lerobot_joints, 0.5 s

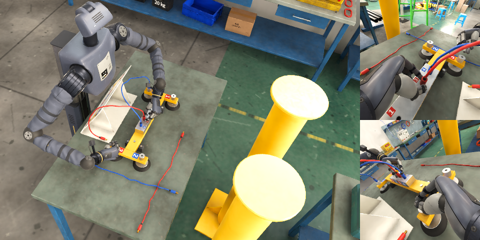R joints -34 38 16 111 111 -68 -18, 279 -234 945, -31 83 -45, 94 35 0, 0, tips 15 42 124, 17 53 126, 6 44 68, -10 41 60, -21 40 55. L joints 34 45 -66 114 74 -40 26, 360 4 941, -45 -52 -73, -78 63 3, 6, tips 14 -31 124, 16 -60 125, 7 -45 63, -10 -43 56, -22 -42 51. Torso joints 801. Base. Camera 837 -1128 2478, -14 61 -78, 93 35 11
{"right_j1.pos": -34.5, "right_j2.pos": 37.6, "right_j3.pos": 16.4, "right_j4.pos": 111.1, "right_j5.pos": 110.9, "right_j6.pos": -68.4, "right_j7.pos": -17.6, "right_grip.pos": 0, "right_thumb_x.pos": 14.7, "right_thumb_y.pos": 41.7, "right_thumb_z.pos": 124.1, "right_index_x.pos": 17.5, "right_index_y.pos": 53.1, "right_index_z.pos": 125.9, "right_middle_x.pos": 6.4, "right_middle_y.pos": 43.8, "right_middle_z.pos": 68.3, "right_ring_x.pos": -9.5, "right_ring_y.pos": 41.1, "right_ring_z.pos": 60.2, "right_little_x.pos": -21.3, "right_little_y.pos": 39.9, "right_little_z.pos": 55.1, "left_j1.pos": 33.6, "left_j2.pos": 44.9, "left_j3.pos": -65.9, "left_j4.pos": 114.5, "left_j5.pos": 74.2, "left_j6.pos": -39.6, "left_j7.pos": 25.9, "left_grip.pos": 6, "left_thumb_x.pos": 14.0, "left_thumb_y.pos": -31.5, "left_thumb_z.pos": 124.2, "left_index_x.pos": 15.7, "left_index_y.pos": -59.7, "left_index_z.pos": 125.2, "left_middle_x.pos": 6.6, "left_middle_y.pos": -45.0, "left_middle_z.pos": 62.9, "left_ring_x.pos": -10.0, "left_ring_y.pos": -42.7, "left_ring_z.pos": 56.1, "left_little_x.pos": -21.5, "left_little_y.pos": -42.0, "left_little_z.pos": 50.9, "t1.pos": 801.3, "forward.pos": 0.0, "left.pos": 0.0, "turn_left.pos": 0.0}

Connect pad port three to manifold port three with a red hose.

{"right_j1.pos": -34.5, "right_j2.pos": 37.6, "right_j3.pos": 16.4, "right_j4.pos": 111.2, "right_j5.pos": 110.9, "right_j6.pos": -68.3, "right_j7.pos": -17.5, "right_grip.pos": 0, "right_thumb_x.pos": 14.7, "right_thumb_y.pos": 44.7, "right_thumb_z.pos": 123.1, "right_index_x.pos": 17.8, "right_index_y.pos": 49.9, "right_index_z.pos": 124.8, "right_middle_x.pos": 6.4, "right_middle_y.pos": 43.7, "right_middle_z.pos": 67.7, "right_ring_x.pos": -9.6, "right_ring_y.pos": 41.2, "right_ring_z.pos": 60.0, "right_little_x.pos": -20.7, "right_little_y.pos": 39.8, "right_little_z.pos": 54.6, "left_j1.pos": 34.7, "left_j2.pos": 43.2, "left_j3.pos": -66.7, "left_j4.pos": 122.3, "left_j5.pos": 51.9, "left_j6.pos": -48.4, "left_j7.pos": 39.1, "left_grip.pos": 12, "left_thumb_x.pos": 14.0, "left_thumb_y.pos": -28.5, "left_thumb_z.pos": 124.2, "left_index_x.pos": 15.2, "left_index_y.pos": -63.7, "left_index_z.pos": 125.1, "left_middle_x.pos": 6.6, "left_middle_y.pos": -45.0, "left_middle_z.pos": 64.9, "left_ring_x.pos": -10.0, "left_ring_y.pos": -40.7, "left_ring_z.pos": 58.6, "left_little_x.pos": -21.5, "left_little_y.pos": -41.0, "left_little_z.pos": 51.9, "t1.pos": 801.4, "forward.pos": 0.2, "left.pos": 0.0, "turn_left.pos": 0.0}
